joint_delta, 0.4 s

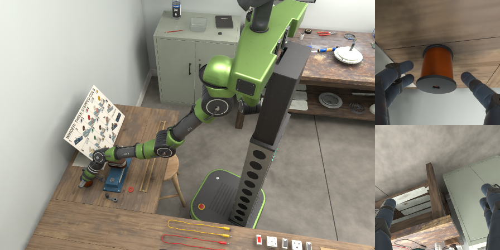R joints 53 -16 110 -38 -94 -52, 216 -530 848, 17 -37 -91, 98 12 13, 126, tips 0 -75 146, 12 74 147, -12 74 147. L joints 26 29 47 -43 -44 -76, 667 540 827, 49 5 -87, -11 99 0, 72, tips 0 45 145, 12 -44 146, -12 -44 146. Torso joints 708. Base. Camera -203 943 2175, 33 -57 -76, -87 -49 -1

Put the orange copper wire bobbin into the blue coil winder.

R501500500500500500500i500500500m500500500 L497543397453543562499t500500500i500500500m500500500 B500500500
